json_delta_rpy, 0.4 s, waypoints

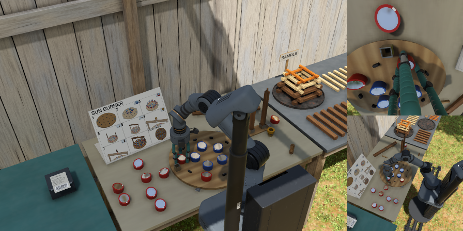R 562 33 32, 0 -1 -100, 79 61 -1, 52. Base. Camera -670 672 1409, 71 -35 -62, -47 -88 -4

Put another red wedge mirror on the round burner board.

{"arm": {"position": {"x": -0.1, "y": 0.0, "z": 0.0}, "grip": 0.50}, "base": {"forward": 0.0, "left": 0.2, "turn_left": 0.0}}
